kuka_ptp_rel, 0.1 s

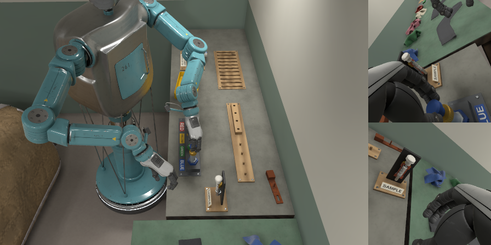R joints 84 71 -95 108 53 -49 51, 509 -361 167, 0 0 -100, 100 0 0, 40, tips 15 19 124, 24 74 125, 6 74 125. L joints 71 -2 -84 73 41 -59 43, 505 -136 129, -1 -3 -100, -80 61 -1, 19, tips 12 -26 123, 23 -59 125, 10 -62 125. Torso joints 358. Base. Camera 912 -910 1139, -35 61 -71, 87 49 -1

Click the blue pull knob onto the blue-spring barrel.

L: GRIP(18.9)
L: SET_thumb({thumb_x -1.0, thumb_y 1.2, thumb_z 0.0})
L: SET_index({index_x 0.1, index_y -2.1, index_z 0.1})
L: SET_middle({middle_x -0.3, middle_y -2.1, middle_z 0.1})
